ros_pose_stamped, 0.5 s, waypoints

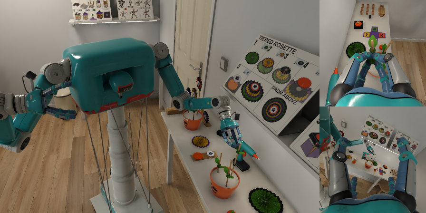R 351 -296 576, 25 96 -7, 89 -26 -37, 126, tips 0 -73 123, 72 0 123, 0 72 123, -72 0 123. L 619 304 275, 76 -24 -61, 20 -80 57, 1, tips 0 7 122, 8 0 123, 0 -7 123, -7 0 123. Base. Camera 1057 -425 953, -70 49 -52, 57 82 1
right_pose: {position: {x: 0.3507, y: -0.2963, z: 0.5762}, orientation: {x: -0.653, y: -0.330, z: -0.453, w: 0.510}}
right_gripper: {position: 0.1261}
right_thumb: {thumb_x: 0.0000, thumb_y: -0.0726, thumb_z: 0.1232}
right_index: {index_x: 0.0724, index_y: 0.0000, index_z: 0.1233}
right_middle: {middle_x: 0.0000, middle_y: 0.0724, middle_z: 0.1233}
right_ring: {ring_x: -0.0724, ring_y: 0.0000, ring_z: 0.1233}
left_pose: {position: {x: 0.6194, y: 0.3041, z: 0.2749}, orientation: {x: 0.869, y: 0.218, z: 0.378, w: 0.233}}
left_gripper: {position: 0.0013}
left_thumb: {thumb_x: 0.0000, thumb_y: 0.0074, thumb_z: 0.1225}
left_index: {index_x: 0.0078, index_y: 0.0000, index_z: 0.1226}
left_middle: {middle_x: 0.0000, middle_y: -0.0072, middle_z: 0.1230}
left_ring: {ring_x: -0.0073, ring_y: 0.0000, ring_z: 0.1233}
base: {forward: 0.0000, left: 0.0000, turn_left: 0.000}

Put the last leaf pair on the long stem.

right_pose: {position: {x: 0.3508, y: -0.2962, z: 0.5765}, orientation: {x: -0.653, y: -0.330, z: -0.453, w: 0.510}}
left_pose: {position: {x: 0.6178, y: 0.3044, z: 0.2145}, orientation: {x: 0.875, y: 0.195, z: 0.371, w: 0.243}}
left_gripper: {position: 0.0000}
left_thumb: {thumb_x: 0.0000, thumb_y: 0.0007, thumb_z: 0.1187}
left_index: {index_x: -0.0014, index_y: 0.0020, index_z: 0.1170}
left_middle: {middle_x: -0.0010, middle_y: 0.0018, middle_z: 0.1181}
left_ring: {ring_x: 0.0027, ring_y: 0.0020, ring_z: 0.1174}
base: {forward: 0.0002, left: 0.0000, turn_left: 0.000}
